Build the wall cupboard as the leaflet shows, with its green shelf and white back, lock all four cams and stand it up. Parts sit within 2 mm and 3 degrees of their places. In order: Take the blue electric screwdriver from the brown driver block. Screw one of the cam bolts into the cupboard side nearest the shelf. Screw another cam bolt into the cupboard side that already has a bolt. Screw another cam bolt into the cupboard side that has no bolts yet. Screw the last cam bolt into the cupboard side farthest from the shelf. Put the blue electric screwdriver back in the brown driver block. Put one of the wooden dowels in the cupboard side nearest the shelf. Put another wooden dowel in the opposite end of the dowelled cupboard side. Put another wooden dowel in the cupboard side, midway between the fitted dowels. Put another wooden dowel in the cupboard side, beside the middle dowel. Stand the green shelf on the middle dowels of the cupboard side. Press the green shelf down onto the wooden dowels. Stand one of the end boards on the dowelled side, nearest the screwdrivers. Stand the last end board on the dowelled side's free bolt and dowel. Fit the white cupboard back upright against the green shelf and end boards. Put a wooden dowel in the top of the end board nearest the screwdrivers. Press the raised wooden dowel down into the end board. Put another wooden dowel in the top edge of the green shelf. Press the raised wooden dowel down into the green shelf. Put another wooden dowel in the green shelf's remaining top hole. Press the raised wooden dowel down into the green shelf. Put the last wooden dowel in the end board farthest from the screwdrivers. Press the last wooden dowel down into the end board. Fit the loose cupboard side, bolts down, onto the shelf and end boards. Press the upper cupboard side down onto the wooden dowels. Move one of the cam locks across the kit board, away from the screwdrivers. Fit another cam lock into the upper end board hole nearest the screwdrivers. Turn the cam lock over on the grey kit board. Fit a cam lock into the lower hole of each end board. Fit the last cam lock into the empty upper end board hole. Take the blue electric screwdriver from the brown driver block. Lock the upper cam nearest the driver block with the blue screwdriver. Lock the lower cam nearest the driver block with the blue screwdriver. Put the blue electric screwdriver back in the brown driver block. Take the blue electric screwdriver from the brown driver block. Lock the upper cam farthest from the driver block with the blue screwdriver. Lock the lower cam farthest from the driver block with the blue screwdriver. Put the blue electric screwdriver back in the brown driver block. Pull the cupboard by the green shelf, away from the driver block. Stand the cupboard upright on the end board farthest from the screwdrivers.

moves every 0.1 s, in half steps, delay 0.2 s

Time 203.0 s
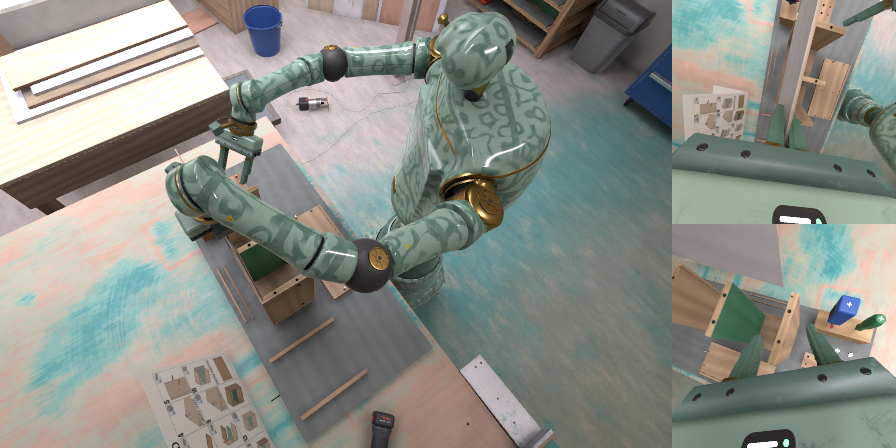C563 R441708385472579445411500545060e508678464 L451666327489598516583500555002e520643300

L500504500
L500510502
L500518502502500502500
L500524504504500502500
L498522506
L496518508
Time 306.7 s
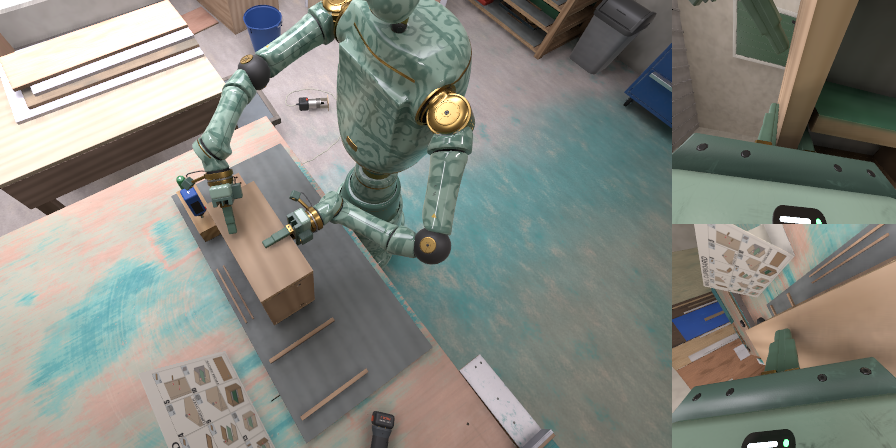C563 R444716348518567428485575565000e452683458 L463720340417499444499600500016e569702334

R500516500 L502522502
R500520500 L502526500
R500526500 L502530500
R500532498 L502532500
R500536498 L502532500
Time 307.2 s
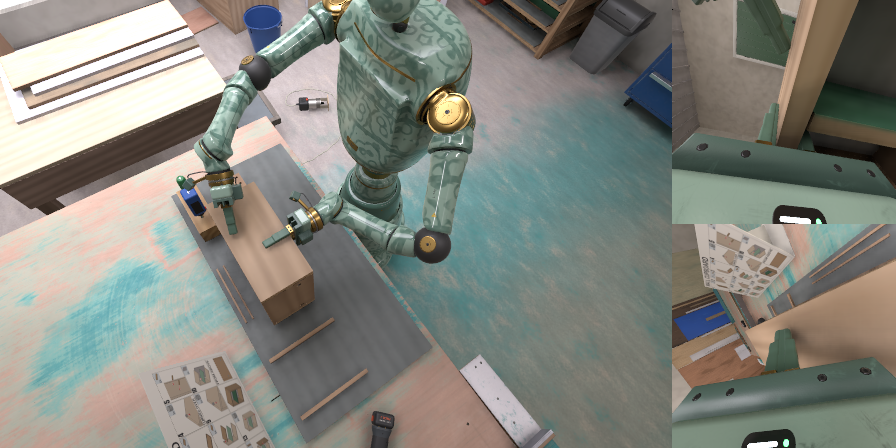C563 R444717348518565426485576564000e452684458 L463721340417499444499600499016e569702335

R500538498
R500538498
R500538498
hold
hold
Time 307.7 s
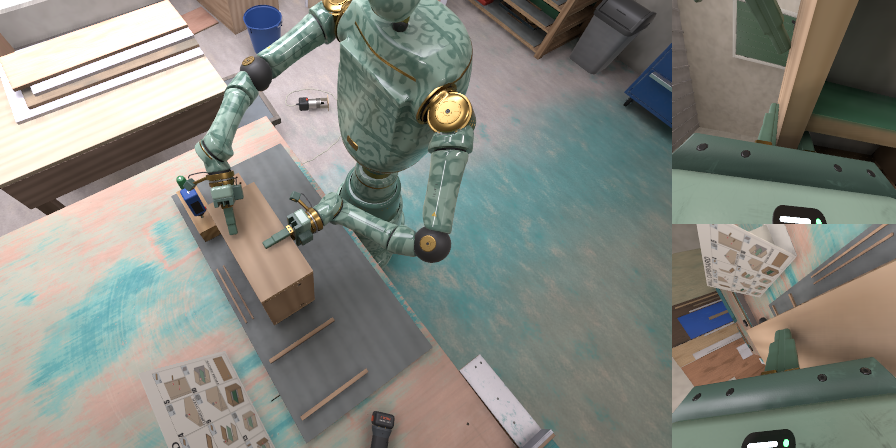C563 R444718349518564425485577562000e453685459 L463721340417499444499600499016e568703335

R498542498 L500532500
R498544498 L500534500
R498548496 L500536500
R498550496 L500538498
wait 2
L498538500
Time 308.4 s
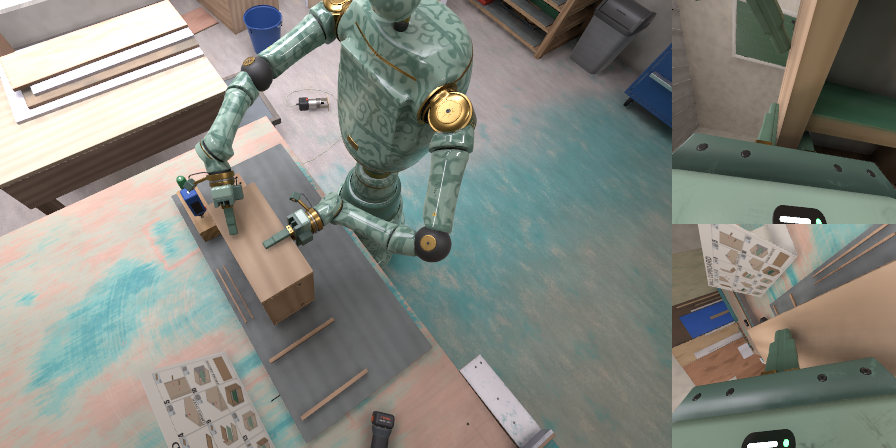C563 R444718349518563424485578561000e453686459 L463721340417499444499600500016e568703335

hold
hold
R496552496 L498538498
R496552494
hold
hold
L498540498
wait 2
R496542496 L498518500
R498532496 L500502502502502500520
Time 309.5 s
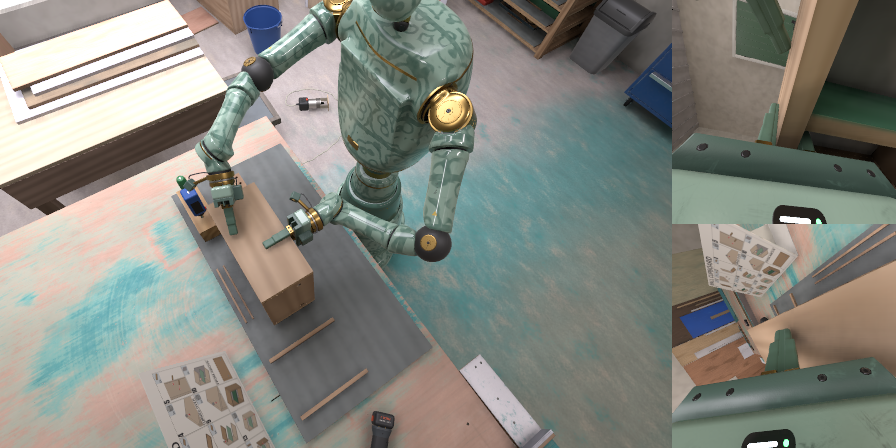C563 R444718348518563424486578561000e453686458 L463721340417499444499600500016e568703335

R498518498 L500498502e502492496
R500504500 L500496504500502500500
R500488500e498478496
R498474506504500502500
R492462541506500508500 L512500507
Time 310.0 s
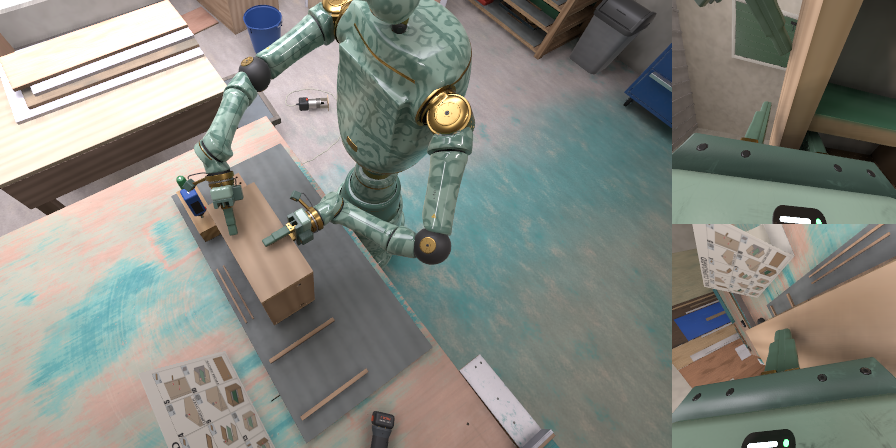C563 R444718348518566427486575564000e452685459 L463721340417500445499600500036e569702334

R485464581511498515500 L525500518
R475482616513498521500 L540502530
R470506634516496525500 L550500535
R470524638518496527500 L558502537
R474530634520496527500 L558502539504500500500e532508502
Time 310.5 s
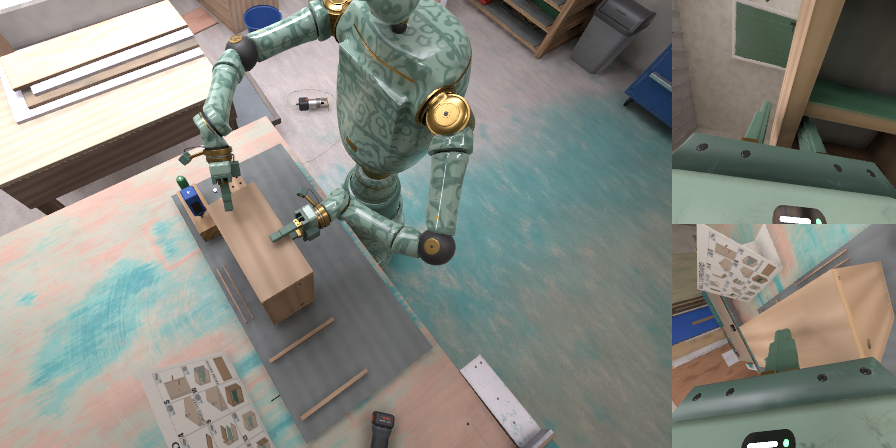C563 R440711366509573433476567570000e443678472 L469721344417500445500600500036e572703334

R476534634522496525500 L560510534518502499500e538500500
R476536630522496525500 L558516527534504496500e548488495
R476540630524496525500 L551526515554508491500e558472490
R478544628523494523527 L540532506567510488500e559454484
R478544626523494523500 L536534500571506488500e555444483
